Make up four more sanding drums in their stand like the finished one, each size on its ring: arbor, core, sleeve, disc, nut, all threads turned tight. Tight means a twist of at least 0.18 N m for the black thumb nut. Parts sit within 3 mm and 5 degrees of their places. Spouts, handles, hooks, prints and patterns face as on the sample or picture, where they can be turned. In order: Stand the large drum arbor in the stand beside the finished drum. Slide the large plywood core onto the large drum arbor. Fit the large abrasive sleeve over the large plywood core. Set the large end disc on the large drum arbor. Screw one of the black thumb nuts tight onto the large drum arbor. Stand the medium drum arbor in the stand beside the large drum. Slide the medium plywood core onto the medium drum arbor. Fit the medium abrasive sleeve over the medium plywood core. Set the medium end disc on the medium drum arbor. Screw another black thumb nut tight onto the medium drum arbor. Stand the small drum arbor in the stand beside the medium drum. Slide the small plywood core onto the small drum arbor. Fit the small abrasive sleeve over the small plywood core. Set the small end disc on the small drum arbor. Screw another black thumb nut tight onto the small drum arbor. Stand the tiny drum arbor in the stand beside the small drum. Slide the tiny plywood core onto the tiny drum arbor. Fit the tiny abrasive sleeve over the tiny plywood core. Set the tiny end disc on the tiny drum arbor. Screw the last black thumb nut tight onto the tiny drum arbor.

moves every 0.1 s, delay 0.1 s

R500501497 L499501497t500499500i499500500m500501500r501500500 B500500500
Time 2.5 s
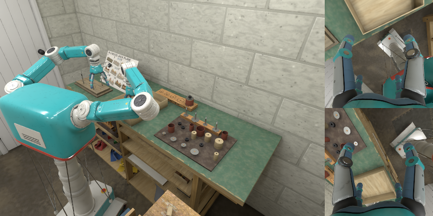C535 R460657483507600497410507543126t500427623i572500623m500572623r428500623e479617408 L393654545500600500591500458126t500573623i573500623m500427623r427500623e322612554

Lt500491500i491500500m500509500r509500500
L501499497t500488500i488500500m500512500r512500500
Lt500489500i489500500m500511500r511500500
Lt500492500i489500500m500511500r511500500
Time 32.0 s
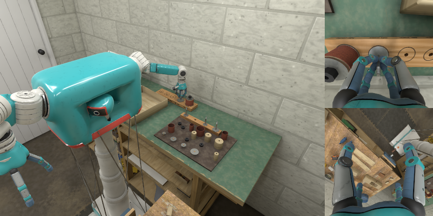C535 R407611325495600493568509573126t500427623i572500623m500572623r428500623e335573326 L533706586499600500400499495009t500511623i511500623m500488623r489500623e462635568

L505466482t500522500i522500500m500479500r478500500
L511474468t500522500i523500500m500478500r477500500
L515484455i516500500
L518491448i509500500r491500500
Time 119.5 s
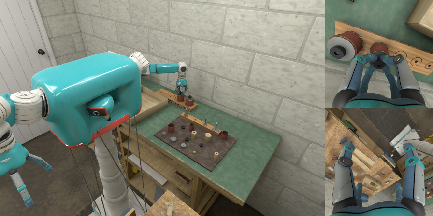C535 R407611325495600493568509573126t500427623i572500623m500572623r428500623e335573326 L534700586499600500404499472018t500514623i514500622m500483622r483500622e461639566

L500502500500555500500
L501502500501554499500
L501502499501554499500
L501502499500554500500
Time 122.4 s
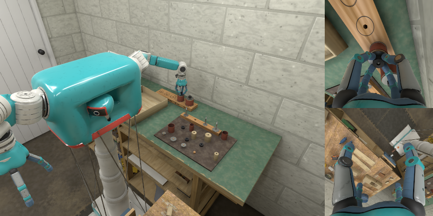C535 R407611325495600493568509573126t500427623i572500623m500572623r428500623e335573326 L534699586500600500540499592023t500517624i519500623m500481623r482500623e463623572

L498500498t500493497i490500497m500509496r508500496
Lt500493497r507500496
Lm500509496r508500496
L498500498500496500500t500493497i491500496m500510496r509500496
L499500498500489500500
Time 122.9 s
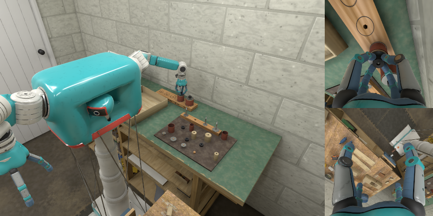C535 R407611325495600493568509573126t500427623i572500623m500572623r428500623e335573326 L534699586500600500539499592021t500516623i518500623m500482623r483500623e463623572

L499499498500488500500
hold
Li491500496
L498500498i490500496
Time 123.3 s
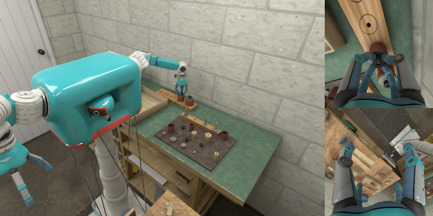C535 R407611325495600493568509573126t500427623i572500623m500572623r428500623e335573326 L534699586500600500528500596021t500516623i518500623m500482623r483500623e463623572

hold
Lr509500496
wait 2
L498500497
hold
L498500498
hold
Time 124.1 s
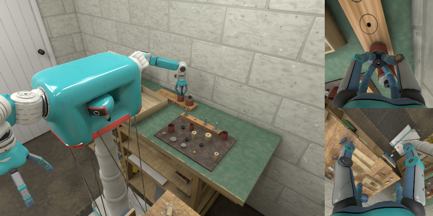C535 R407611325495600493568509573126t500427623i572500623m500572623r428500623e335573326 L534699586500600501528499596021t500516623i518500623m500482623r483500623e462623572

Lt500495498i492500497m500508497r507500497
L498499498t500498499i497500499m500503499r502500499
Lt500501500i501500500m500499500r499500500
Lt500502500i502500500m500498500r498500500
L499498498t500503500i503500500m500497500r497500500
L500488496t500504500i504500500m500496500r496500500e511508497
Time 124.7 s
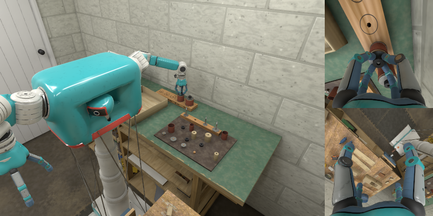C535 R407611325495600493568509573126t500427623i572500623m500572623r428500623e335573326 L534699586500600500528499596023t500518623i519500623m500481623r482500623e462623572

L502478491500499500500t500506500i505500500m500496500r495500500
L509477478500496500500
L517480464500493500500m500498500r497500500
L523486455500491500500
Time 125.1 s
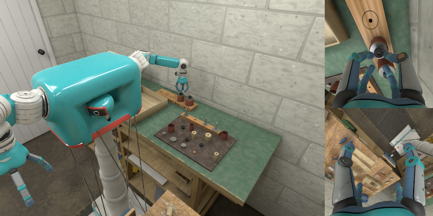C535 R407611325495600493568509573126t500427623i572500623m500572623r428500623e335573326 L536692582500600501525499597034t500524623i524500623m500477623r477500623e463622573

L524491452500490500500m500499500
L524495452500488500500r499500500
L524498452499487500500
L525498452499487500500
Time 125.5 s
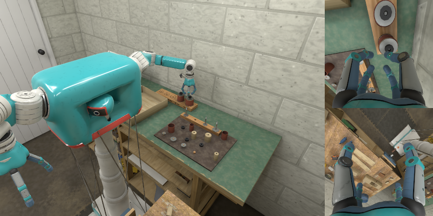C535 R407611325495600493568509573126t500427623i572500623m500572623r428500623e335573326 L547687562500600501510499600036t500525623i525500623m500476623r476500623e473623571

L525498451500486500500
L525499451500486500500
L524499451500485500500
L524498452500485500500
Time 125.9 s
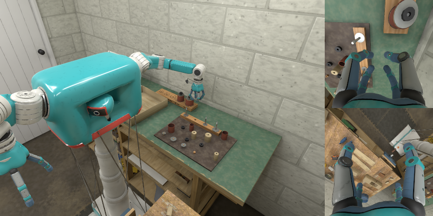C535 R407611325495600493568509573126t500427623i572500623m500572623r428500623e335573326 L559687541500600501489499599036t500525623i525500623m500476623r475500623e489628566

L525498452499485500500
L525499452499486500500
L525499451500487500500
L524501452500487499500e535516463
